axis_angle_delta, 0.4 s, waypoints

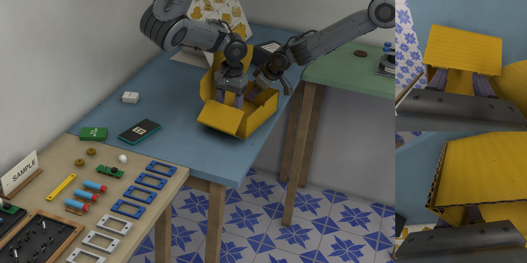R 324 -170 30, 49 10 -86, -35 93 -9, 27. L 224 24 86, 0 0 -100, 93 36 0, 52. Base. Camera -846 955 913, 67 -51 -54, -58 -81 4

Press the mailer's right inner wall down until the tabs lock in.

right position: 0.0 0.1 -1.4; rotation: -0.16 -0.73 -0.67 0.7; gripper: 2.1
left position: -0.2 0.3 -0.5; rotation: 0.60 0.72 0.35 0.4; gripper: 5.2
base: 0.0 0.0 0.0
